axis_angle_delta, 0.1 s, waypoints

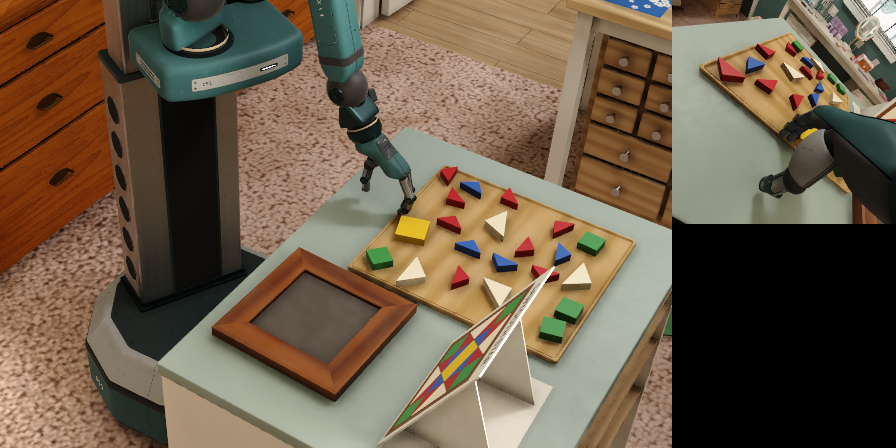R 446 198 30, -12 -6 -99, 90 42 -14, 69, tips 15 8 125, 24 90 126, 7 94 125. Base. Camera 1789 -756 1352, -64 41 -65, 51 86 4

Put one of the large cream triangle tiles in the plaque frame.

position: -3.6 -1.6 -0.4; rotation: -0.55 0.84 0.06 1.2; gripper: 5.0; thumb: 0.0 0.0 0.0; index: -0.1 -1.1 0.0; middle: -0.1 -1.6 0.0
base: 0.0 0.0 0.1
